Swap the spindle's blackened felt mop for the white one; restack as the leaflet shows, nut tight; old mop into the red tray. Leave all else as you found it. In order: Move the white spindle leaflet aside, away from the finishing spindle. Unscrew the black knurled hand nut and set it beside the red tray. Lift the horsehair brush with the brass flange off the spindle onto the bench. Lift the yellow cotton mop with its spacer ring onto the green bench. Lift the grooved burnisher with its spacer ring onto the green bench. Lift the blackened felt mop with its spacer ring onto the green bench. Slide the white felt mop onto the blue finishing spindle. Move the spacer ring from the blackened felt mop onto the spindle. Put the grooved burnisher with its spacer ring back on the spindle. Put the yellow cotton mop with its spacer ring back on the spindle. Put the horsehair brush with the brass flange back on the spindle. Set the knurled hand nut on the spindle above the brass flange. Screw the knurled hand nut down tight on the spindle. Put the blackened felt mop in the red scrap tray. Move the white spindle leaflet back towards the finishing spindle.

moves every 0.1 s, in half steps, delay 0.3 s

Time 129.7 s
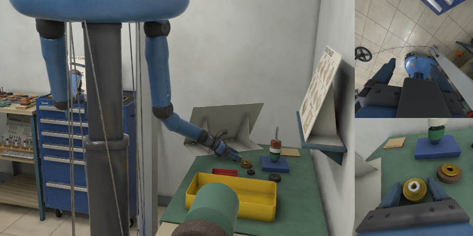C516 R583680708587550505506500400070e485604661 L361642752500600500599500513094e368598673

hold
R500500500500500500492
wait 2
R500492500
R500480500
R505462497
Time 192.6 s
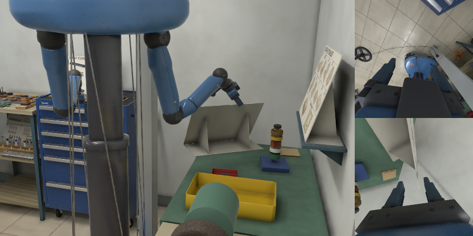C516 R584611740549568555472452584052e498611669 L361642752500600500599500513094e368607676

hold
hold
hold
hold
R502500500
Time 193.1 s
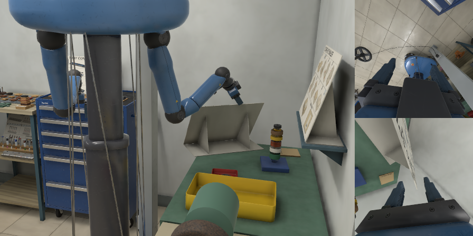C516 R584610740547568556473450583052e499611669 L361642752500600500599500513094e368607676

hold
R500500500
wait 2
R504506503
R507512509500502498500
R514522518
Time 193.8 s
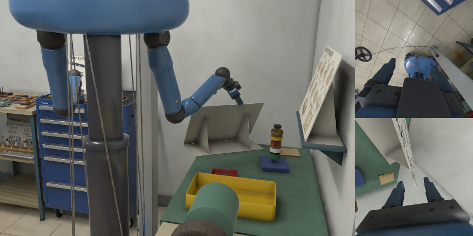C516 R584611741547568556473450583052e499611669 L361642752500600500599500513094e368607676

R519528525
R522532527
R524534528
R523532525
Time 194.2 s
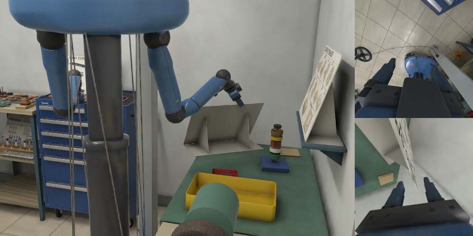C516 R587615744548567556473450583052e500610670 L361642751500600500599500513094e368607676

R519528523
R514520518
R509512511
hold
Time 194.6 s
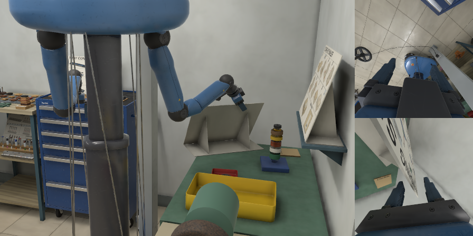C516 R592622750548567556473450583052e503609673 L361642752500600500599500513094e368607676

R500502500
R500500500500500500460
R500500500500500500460
R500498500500500500460
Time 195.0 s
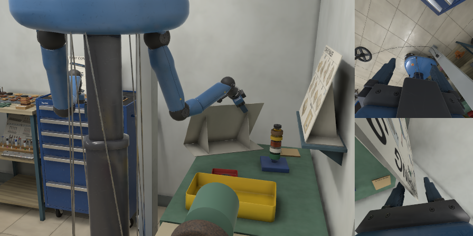C516 R594624752548567556473450583052e504609674 L361642752500600500599500513094e368607676

hold
R500500498500500500460
R500500498500500500472
hold
hold
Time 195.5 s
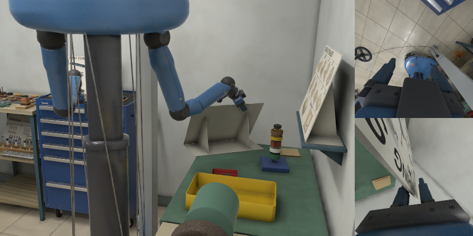C516 R594624752549567556473450583014e504609674 L361642752500600500599500513094e368607676

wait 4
R498496500
hold
hold
hold
R498490500
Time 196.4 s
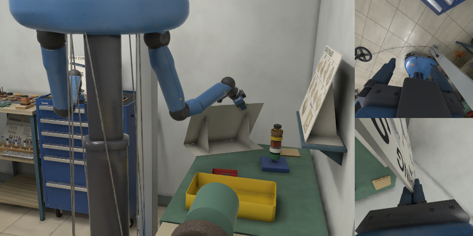C516 R594624752549567556473451583008e503609674 L361642752500600500599500513094e368607676

R498482500
R498470498500496502500
R496464497502492502500
R493468495502484500500
R489480490502476500500
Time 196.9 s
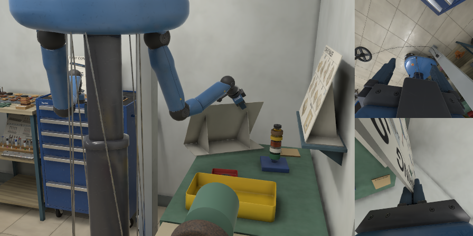C516 R593622752549567556473451583008e504609674 L361642752500600500599500513094e368607676

R487490488500468500500
R486496488500466500500
R484498488502464502500
R482500487502464502500
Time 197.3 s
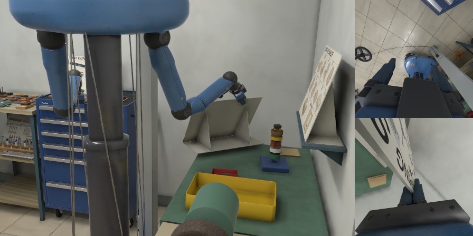C516 R591616750539567563460451578008e507608673 L361642752500600500599500513094e368607676

R484498488500464500500
R484498488500464500500
R482498485500464502500
R480498483497462504500
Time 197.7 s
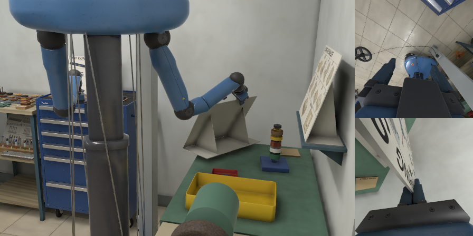C516 R588617748520567571440451563008e511607672 L361642752500600500599500513094e368607676

R482496485500464502500
R484500486500466502500
R484502484500468502500
R486504486500470502500
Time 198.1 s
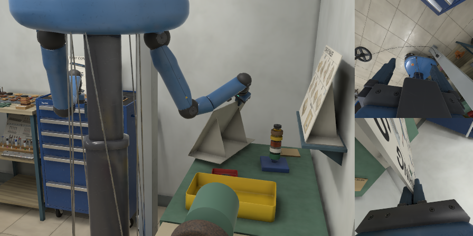C516 R584616745499568574424451544008e517604672 L361642752500600500599500513094e368607676

R489514490500478500500
R493524493500488502500
R495526495
R498522498498500502500
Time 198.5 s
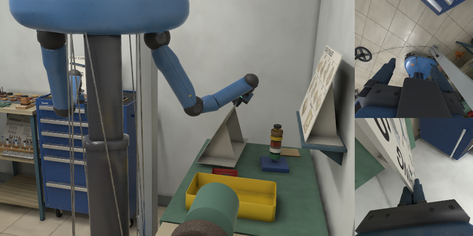C516 R581618742481567571416451524008e521602672 L361642752500600500599500513094e368607676

R500514498
R500508500500500498540
R500504500502500498540
R500502500502500500540
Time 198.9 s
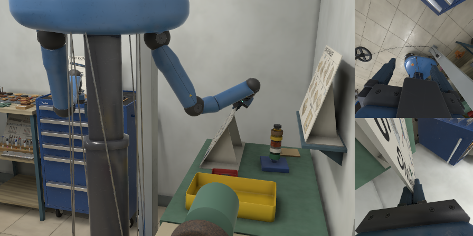C516 R580623741478567570416450521008e521602672 L361642752500600500599500513094e368607676

R500500500502500500540
R500498500502500498538
hold
R498500498500500500500
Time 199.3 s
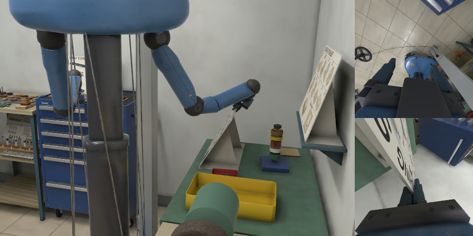C516 R580624741478568570416450521020e521602672 L361642752500600500599500513094e368607676

hold
R500500500
hold
hold
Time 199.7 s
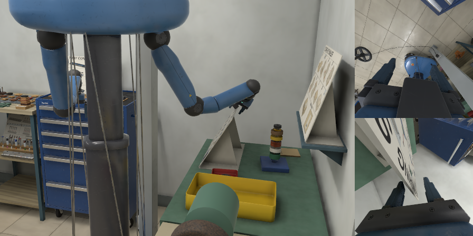C516 R580624741478567571416450521051e520602672 L361642752500600500599500513094e368607676

hold
R501492492
R504482482
R510470469
R514458459500500500517
R514454454
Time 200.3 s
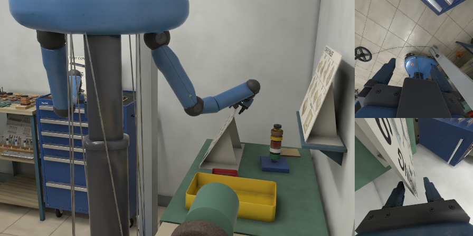C516 R580624741478567570416450521051e520602672 L361642752500600500599500513094e368607676

R514456456500500500540
R511468465500500500540
R507480479500500500531
R503490490
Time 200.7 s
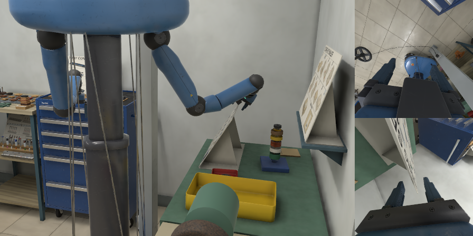C516 R583614731478567571416451521056e524601668 L361642752500600500599500513094e368607676

hold
hold
E498500
E486503
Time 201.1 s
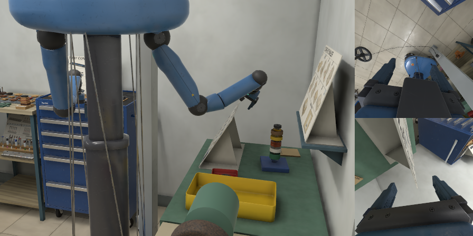C516 R585610727478567571416451521094e525600667 L361642752500600500599500513094e368607676

E462507
E432512
E401518
E375523
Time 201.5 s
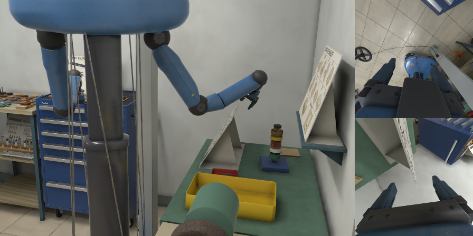C516 R585610727478567571416451521094e525600667 L361642752500600500599500513094e368607676

E356526
E345528
E344528
E351527
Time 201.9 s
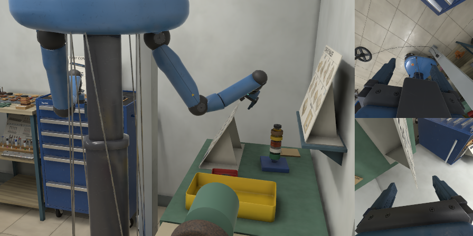C516 R585610727478567571416451521094e525600667 L361642752500600500599500513094e368607676

E366524
E390520
E420515
E453509
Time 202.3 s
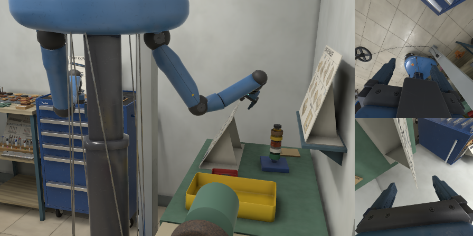C516 R585610727478567571416451521094e525600667 L361642752500600500599500513094e368607676

hold
hold
hold
hold
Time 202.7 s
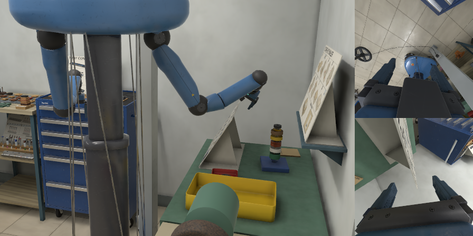C516 R585610727478567571416450521094e525600667 L361642752500600500599500513094e368607676

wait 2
R500490500
R500482498500502500500
R502476492498508502500
R503476484497514504500
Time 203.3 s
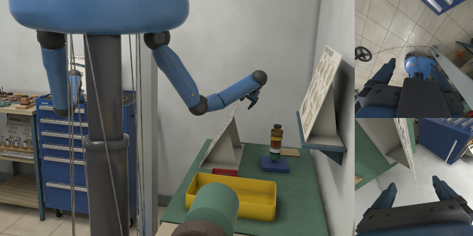C516 R585610727478567571416450521094e526600667 L361642752500600500599500513094e368607676

R505482477495522503500
R507490469495530503500
R507494465495534505500
R508500463494534507500
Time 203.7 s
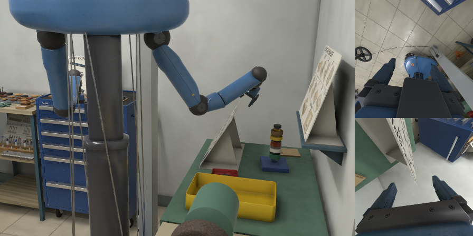C516 R585605725483568571419450529094e525601666 L361642752500600500599500513094e368607676

R508502463492534507500
R508502463494536507500
R508502461494536507500
R508502461494534507500
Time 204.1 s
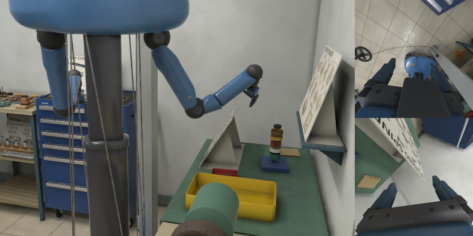C516 R587605717498571570431448551094e520604663 L361642751500600500599500513094e368607676

R508502463494534507500
R508502461496536507500
R506502460496536507500
R506502460496536507500
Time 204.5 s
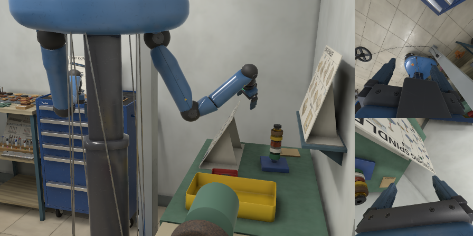C516 R589605709513575565450448569094e515606661 L361642752500600500599500513094e368607676

R508500461496536507500
R506502460496536507500
R506502460498536508500
R506502460498536508500
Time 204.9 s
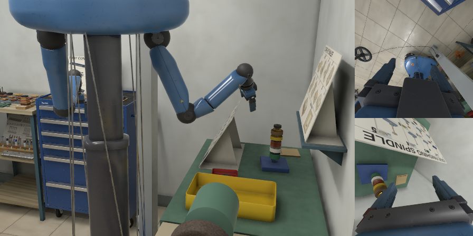C516 R590605700526577558475448581094e511608659 L361642752500600500599500513094e368607676

R506502460498536508500
R506502460498536508500
R505500464499532506500
R502500470499526506500
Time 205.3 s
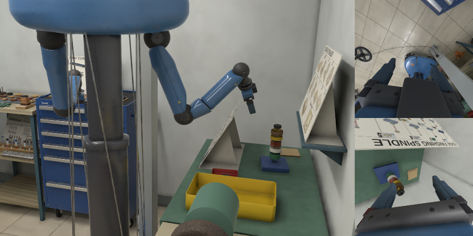C516 R591606692535580549498448585094e509609658 L361642752500600500599500513094e368607676

R503502478499520504500
R501500486500512502500
R499500494500506502500
R500500498
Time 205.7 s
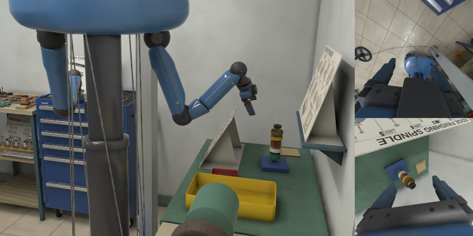C516 R592606684542582539522449583094e507610657 L361642752500600500599500513094e368607676

hold
hold
hold
hold
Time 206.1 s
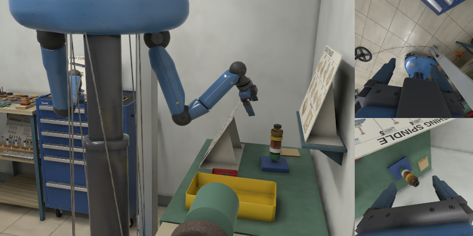C516 R593606682543583536528450582094e507610657 L361642752500600500599500513094e368607676

hold
hold
hold
hold
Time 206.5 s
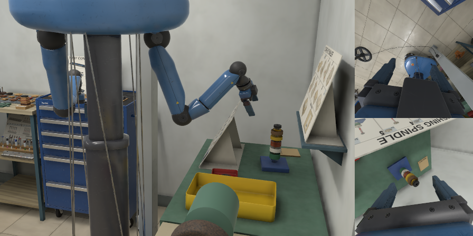C516 R593606682543583536527450582094e507610657 L361642752500600500599500513094e368607676

hold
hold
hold
hold
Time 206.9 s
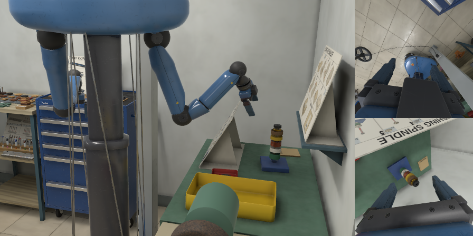C516 R593606682543583536527450582094e507610657 L361642752500600500599500513094e368607676

done
